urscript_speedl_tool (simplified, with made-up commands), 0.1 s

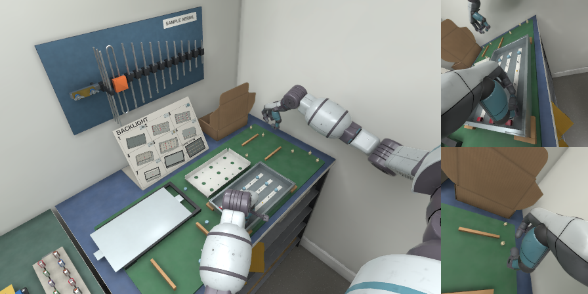R 271 834 1146, 0 100 0, -44 1 90, 16, tips 24 33 133, 26 83 135, 9 54 93. L 122 919 638, 1 100 1, -34 1 -94, 1, tips 22 -42 132, 27 -72 136, 9 -56 79. Base. Camera 1783, 1 65 76, 100 -1 0

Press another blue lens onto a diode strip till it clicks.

right: speedl(in_tool([0.000, 0.000, 0.000, 0.00, 0.00, 0.00]), a=5)
right: rq_move(220)
right: set_thumb([0.000, 0.000, 0.000])
right: set_index([0.000, 0.000, 0.000])
right: set_middle([0.000, 0.000, 0.000])
left: speedl(in_tool([-0.002, 0.001, -0.012, 0.00, 0.00, 0.00]), a=5)
left: rq_move(251)
left: set_thumb([0.002, 0.011, 0.001])
left: set_index([0.000, 0.000, 0.000])
left: set_middle([0.000, 0.000, 0.000])
set_base([0.000, 0.000, 0.00])
